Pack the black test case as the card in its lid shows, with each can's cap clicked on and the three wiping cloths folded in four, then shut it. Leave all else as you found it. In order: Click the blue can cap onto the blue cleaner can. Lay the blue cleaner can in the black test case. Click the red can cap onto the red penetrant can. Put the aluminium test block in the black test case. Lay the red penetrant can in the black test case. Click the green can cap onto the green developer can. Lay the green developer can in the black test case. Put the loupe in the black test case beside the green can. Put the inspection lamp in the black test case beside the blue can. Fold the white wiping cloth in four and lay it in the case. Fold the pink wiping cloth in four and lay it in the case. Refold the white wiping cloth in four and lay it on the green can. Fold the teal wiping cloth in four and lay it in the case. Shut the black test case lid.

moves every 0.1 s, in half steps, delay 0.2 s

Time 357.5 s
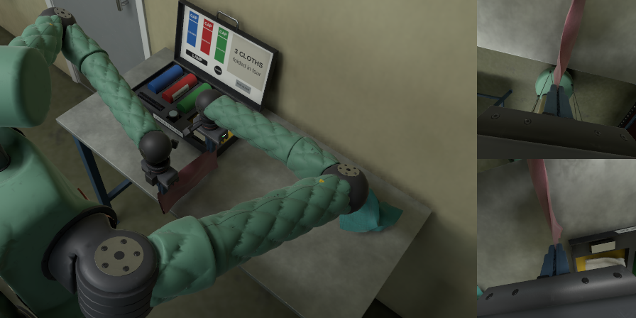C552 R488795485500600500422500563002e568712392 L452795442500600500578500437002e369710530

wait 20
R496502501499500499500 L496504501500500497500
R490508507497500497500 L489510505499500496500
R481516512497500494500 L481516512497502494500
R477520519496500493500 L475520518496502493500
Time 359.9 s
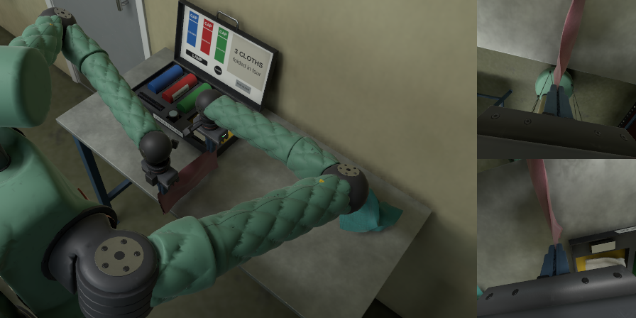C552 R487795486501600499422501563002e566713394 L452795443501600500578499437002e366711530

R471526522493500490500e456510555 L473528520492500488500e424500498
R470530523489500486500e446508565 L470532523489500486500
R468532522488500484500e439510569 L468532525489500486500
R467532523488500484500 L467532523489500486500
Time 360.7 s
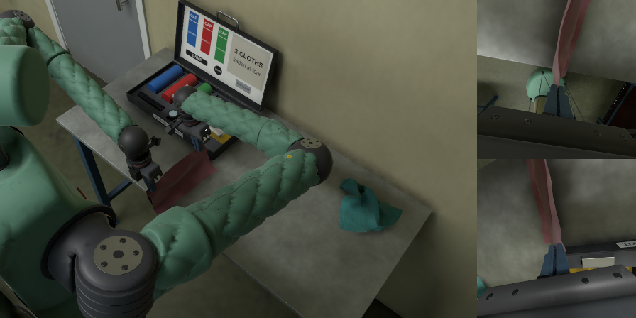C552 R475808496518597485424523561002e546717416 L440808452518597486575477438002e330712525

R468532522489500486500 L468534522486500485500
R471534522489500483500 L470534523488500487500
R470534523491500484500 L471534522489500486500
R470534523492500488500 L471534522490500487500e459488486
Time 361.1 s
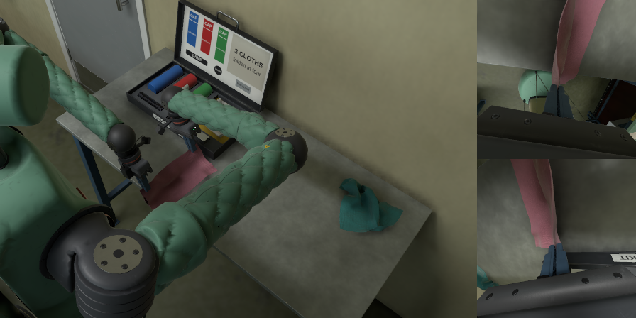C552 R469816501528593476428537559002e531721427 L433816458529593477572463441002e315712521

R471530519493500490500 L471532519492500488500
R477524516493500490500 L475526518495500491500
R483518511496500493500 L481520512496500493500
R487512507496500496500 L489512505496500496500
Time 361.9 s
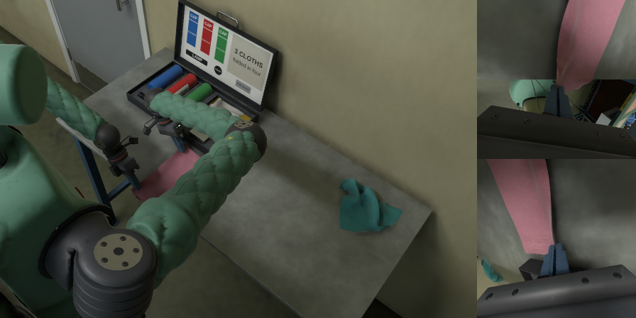C552 R460826508539586468433550555002e513727435 L425826465539587469567450445002e304710517

hold
hold
L500498494
hold
hold
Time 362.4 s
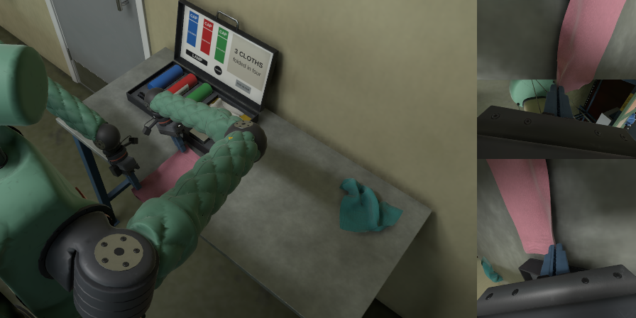C552 R460826508539586468433550555002e513727435 L425826465539587469567450445002e304710517

hold
R500498497500500500528 L502498496500500500528
hold
hold
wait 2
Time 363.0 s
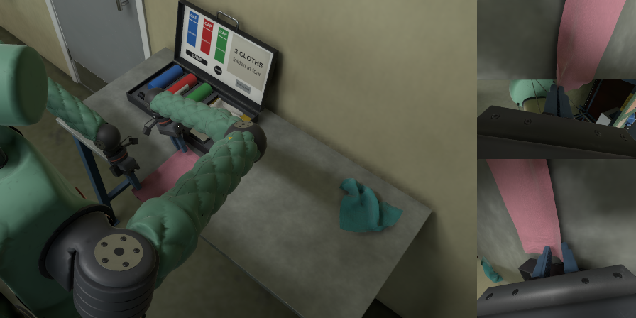C552 R460826508539586468433550555030e513727435 L425826465539587469567450445012e305710517

hold
hold
hold
R499494499 L497494497
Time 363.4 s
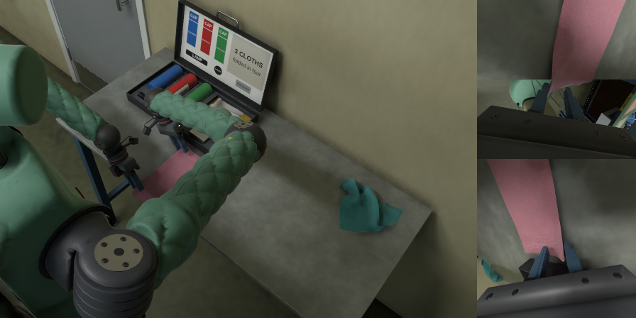C552 R460826508539586468433550555030e513727435 L425826465539587469567450445030e305710517

R497490500 L496490498
R493482504 L493482501
R489472505e480488514 L490472504
R486464508 L487464507
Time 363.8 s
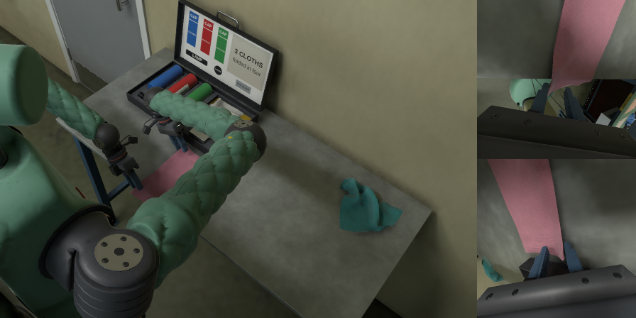C552 R460824509539586468433550555030e512726436 L424825465539587469567450445030e303709516

R484462509 L486462508
R487470507 L489470505
R496482501 L494484503
R500494497 L500494497
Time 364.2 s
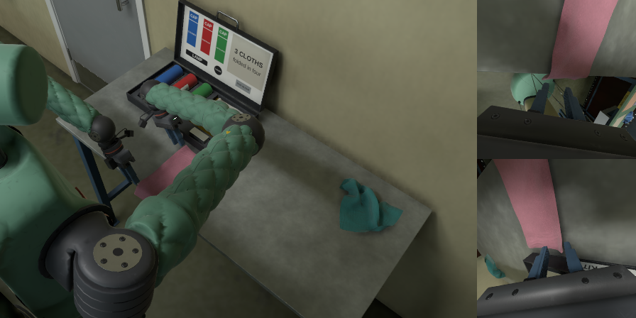C552 R456818511539586468433550555030e511722438 L421818468539587469567450445030e297704514

hold
hold
R506492492504502502516 L499498496504504502534
R512484486507504504500 L497498494508508503500
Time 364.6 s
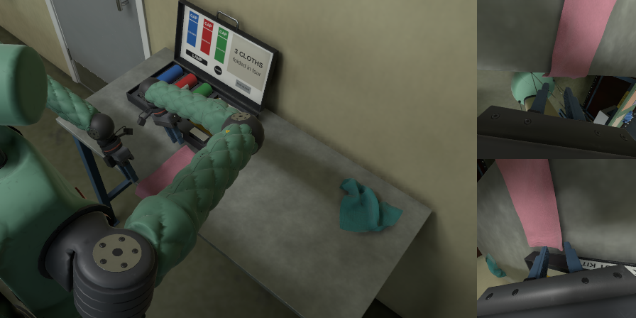C552 R456817511539586468433550555030e511722438 L421817468539587469567450445030e297704514

R519476479510506507500 L497496494513512505500
R523474472510508510500 L496498493517516506500
R529470467512512513500 L495498491522520506500e526498514
R532466464515514513500 L495498491525522509500
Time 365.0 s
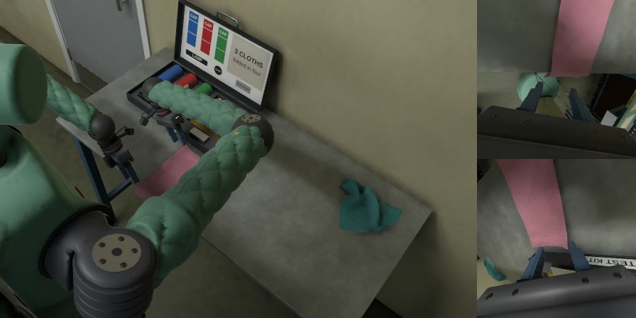C552 R460814508533590472433543560046e521720433 L421817467534590473563457436064e299704515

R535462464515514513500e571488455 L493496493527522511500
R536460463515514513500e571488453 L493498493528522509500
R535462464515514513500e567490451 L493498493527522508500
R534462463517514515500e567500443 L495498494525524509500
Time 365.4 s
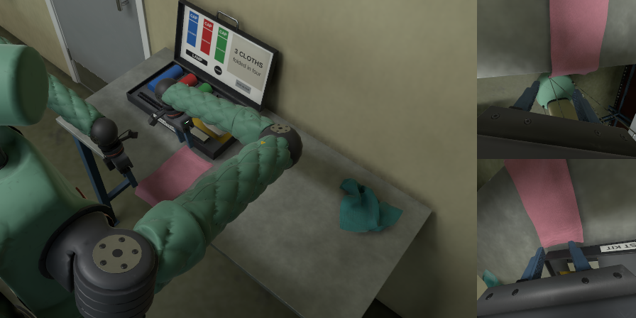C552 R467807501522595480436530571046e538717423 L419817467525596486554474420064e304704518

R535460464515514516500e564500440 L493496496525524509500
R535464464514512515500 L495496494525522509500
R538464464515512513500 L495496494527522508500
R538466464515514513500 L495494494527522508500
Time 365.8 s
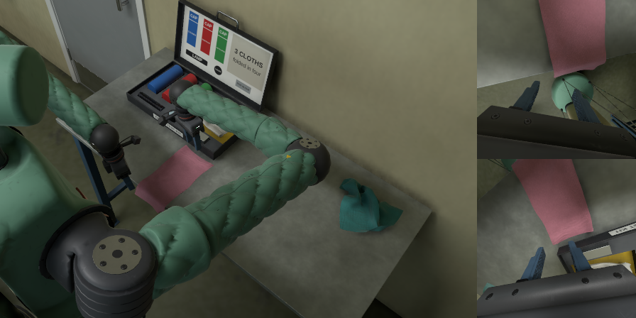C552 R475799494510599490441514580046e553716409 L418817466518598501540493409064e311706520

R542470466514516512500 L493496493527522511500
R545474466512518510500 L495496494527522511500
R551476466507520507500 L497496494527524508500
R558480465503522503500 L497496494527524508500e537522507
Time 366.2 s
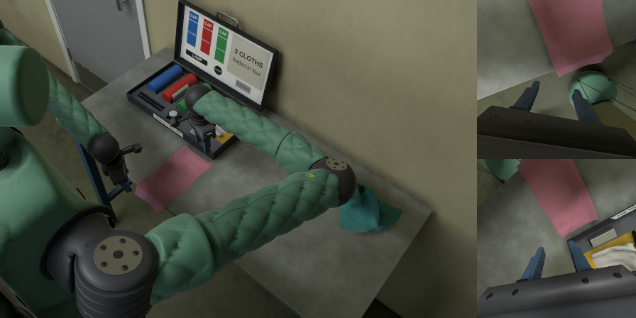C552 R483793487501600500450501587046e565715394 L417817465513598517524513404064e319709523

R560484465500524500500e530490453 L496498493527524511500e532534502
R559488466500526500500e527490456 L497498494525522509500e531532501
R563488465500526500500 L499498493527522508500
R563490465500524500500 L499498493527522508500e537530501
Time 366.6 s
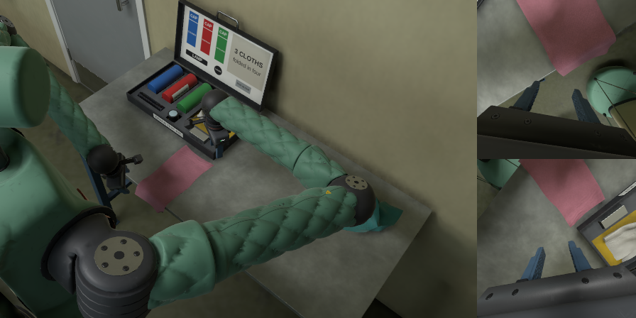C552 R495790480500600501466499594046e573713382 L416816464511594533506532406064e325715523

R566490465500524500500 L500498492528524509500e528540495
R563492465499524501500 L500498492528522509500
R563490465499526501500 L502500490527522508500
R562490466500526500500 L505500490527522505500e527534494
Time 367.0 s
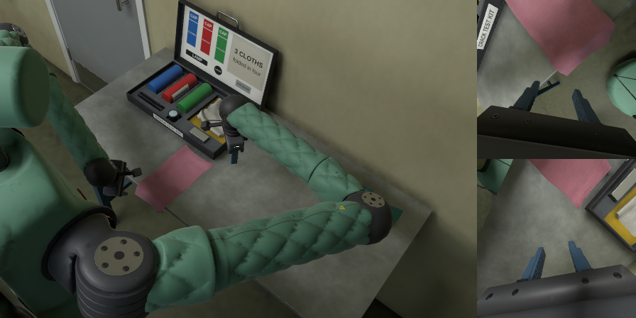C552 R509789473500600501483499599046e579712369 L416817463512587549489550414064e332723523

R563490468500524500500 L505504487527518497500e505550482
R562490466499524499500 L506506483529516490500e492560474
R562490466499524499500 L506510480530516485500e492562471
R562488466500526500500 L509510480530516485500e492560471
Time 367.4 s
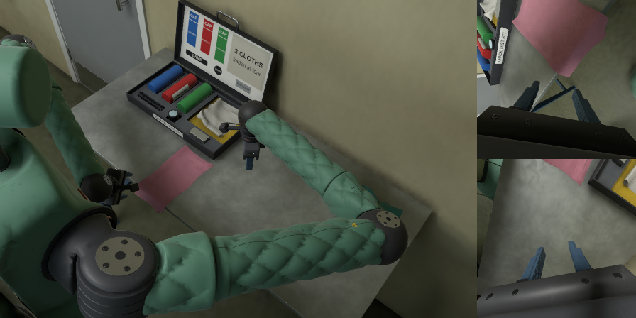C552 R522787467500600500501500600046e584710358 L418818461521575562479566428064e335733520

R563490465500526500500 L511512479530516485500e492560469
R565490467500524500500 L513514476530516485500e494556470
R563490468500524500500 L513516476529516484500e494554467
R565492467500526500500 L513516476529516484500e490552466
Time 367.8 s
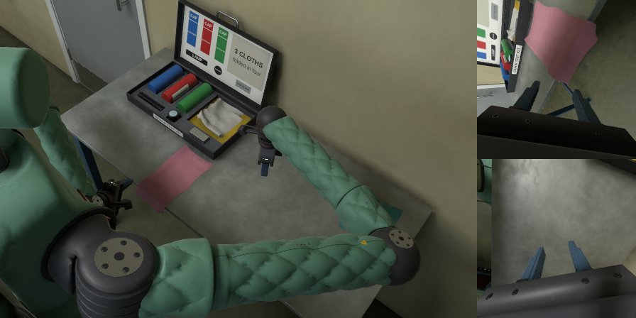C552 R535785460500600500520500598046e587708346 L420820457536558573479582446064e333746513

R560492468500524500500 L512514478529514484500e490548466
R560490468500524500500 L512516475529516487500e490546466
R562490466500524500500 L512518475529516487500e490544466
R560490468500524500500 L512516475527516485500e488540467
